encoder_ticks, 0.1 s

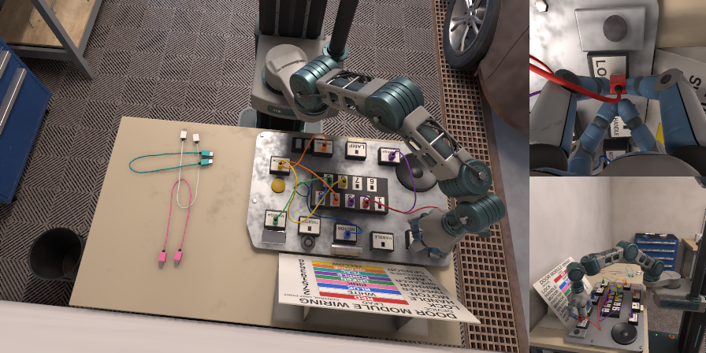R joints -32 -14 48 58 14 75 78, 567 418 82, 1 -8 -100, 69 -72 7, 13, tips 0 -22 157, 23 0 157, 0 11 151, -10 0 151. Torso joints 593. Base. Camera 830 6 1074, -38 -3 -93, -11 99 1
1684,1891,2600,2713,2207,2903,2941,13,0,-22,157,23,0,157,0,11,151,-10,0,151,593,0,0,2048

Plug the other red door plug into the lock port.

1691,1888,2586,2740,2173,2885,2974,0,0,-9,151,3,0,147,0,6,148,-6,0,149,593,0,0,2048
